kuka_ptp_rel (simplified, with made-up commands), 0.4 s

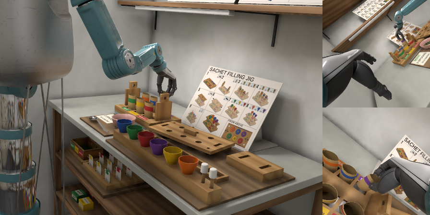R joints 9 23 4 90 5 -67 40, 472 -430 141, 6 8 -99, 77 -64 0, 17, tips 15 31 124, 21 62 126, 4 63 125. L joints 17 32 -28 98 81 -41 -50, 464 101 231, 27 -44 -86, -45 73 -51, 96, tips 15 12 123, 21 -106 124, 4 -106 125. Torso joints 522. Base. Camera -1029 -821 495, 93 25 -26, 28 -96 7

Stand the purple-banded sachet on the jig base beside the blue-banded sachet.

R: PTP_REL {A1 0.16, A2 -0.13, A3 -0.09, A4 -0.60, A5 -0.14, A6 0.47, A7 -0.01}
R: GRIP(3.1)
R: SET_thumb({thumb_x -1.1, thumb_y -4.8, thumb_z 2.0})
R: SET_index({index_x 0.4, index_y 2.7, index_z 0.5})
R: SET_middle({middle_x -0.1, middle_y 1.8, middle_z 0.5})
